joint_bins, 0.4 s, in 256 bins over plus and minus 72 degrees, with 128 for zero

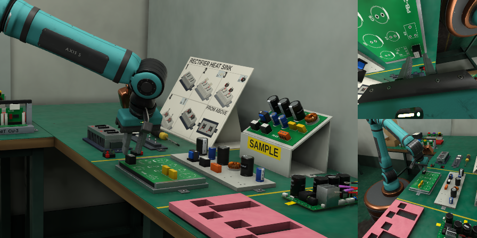R joints 44 -4 116 23 79 -121, 477 -279 65, 15 40 -91, -94 34 0, 29. Camera -610 -1416 442, 73 66 -18, 67 -74 4

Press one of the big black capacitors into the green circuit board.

126 136 117 131 125 142 66
